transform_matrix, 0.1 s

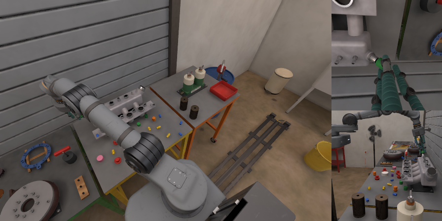R 774 209 1020, 28 1 -96, -68 71 -19, 29. Base. Camera 2 121 1717, 52 -40 -76, -61 -79 0
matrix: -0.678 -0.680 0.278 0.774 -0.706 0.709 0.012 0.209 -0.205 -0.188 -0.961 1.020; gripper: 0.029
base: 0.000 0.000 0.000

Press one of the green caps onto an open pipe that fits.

matrix: -0.679 -0.680 0.278 0.774 -0.705 0.709 0.012 0.206 -0.205 -0.188 -0.961 1.017; gripper: 0.002
